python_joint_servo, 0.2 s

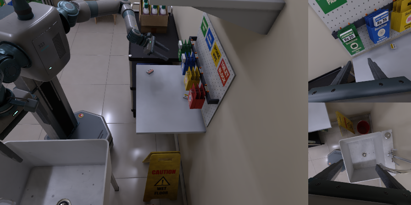R joints 2 114 21 118 -58 97 -146, 387 -462 406, 0 0 -100, 0 -100 0, 128. L joints 61 69 -77 131 15 -80 71, 632 424 171, 80 29 -52, 18 -95 -25, 64. Torso joints 766. Base. Camera 803 -638 974, -13 61 -78, 96 28 7
right.servo_j([0.035, 1.990, 0.363, 2.064, -1.010, 1.692, -2.542])
right.gripper.move(0.128)
left.servo_j([1.070, 1.207, -1.343, 2.284, 0.257, -1.399, 1.246])
left.gripper.move(0.064)
torso.move(0.766)
base.move(0.000, 0.000, 0.000)

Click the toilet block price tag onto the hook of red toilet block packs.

right.servo_j([0.035, 1.989, 0.363, 2.065, -1.011, 1.691, -2.541])
left.servo_j([1.191, 1.205, -1.351, 2.195, 0.793, -1.407, 0.867])
torso.move(0.767)
